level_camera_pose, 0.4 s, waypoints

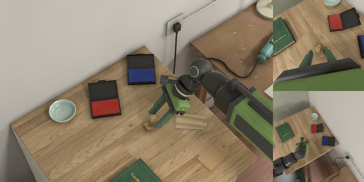R 56 1307 803, -51 85 -15, -28 0 96, 48. Camera 1359, -1 82 57, 100 1 0
R514827451449585485472500596048

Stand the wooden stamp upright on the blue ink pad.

R511827450450585485472500596048
